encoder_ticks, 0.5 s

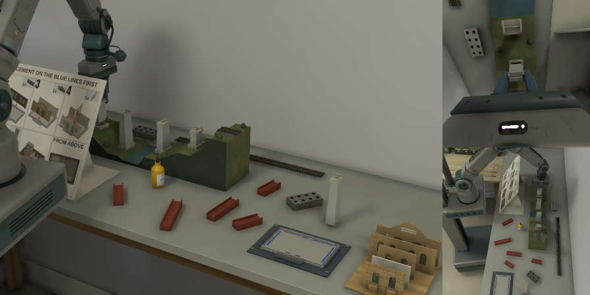R joints 2 39 4 98 -4 44 107, 593 7 136, -1 -1 -100, -98 21 1, 33. Torso joints 583. Camera -1038 -855 788, 88 27 -40, 30 -95 2
2074,2487,2098,3163,1998,2549,3261,33,583

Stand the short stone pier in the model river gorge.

2072,2506,2095,3165,1998,2526,3261,27,583
